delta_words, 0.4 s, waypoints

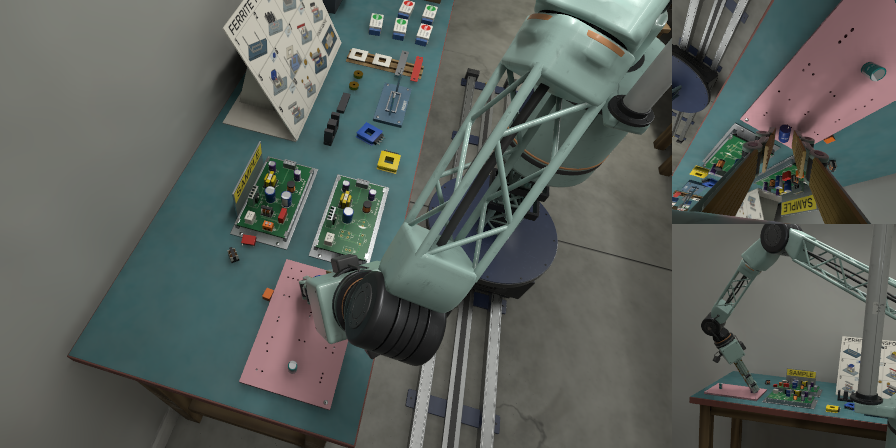R 28 731 347, -21 83 51, -94 -3 -33, 34. Base. Camera 772, 6 84 55, 100 -7 0

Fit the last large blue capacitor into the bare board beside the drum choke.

R right 3 up 22 away 3 tipnear 9 ccw 7 tipleft 6 open 14 B500500500
